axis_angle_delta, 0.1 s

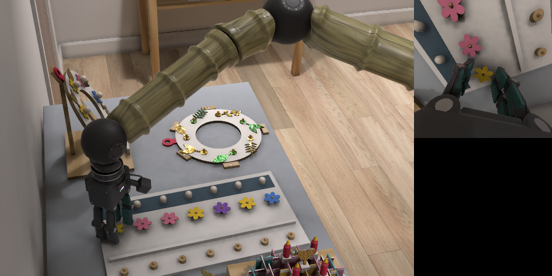R 898 -12 31, 0 -1 -100, 30 95 -1, 47. Camera 617 842 961, 8 -78 -62, -99 -11 1

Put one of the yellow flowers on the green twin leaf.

position: 0.0 0.1 0.0; gripper: 3.1
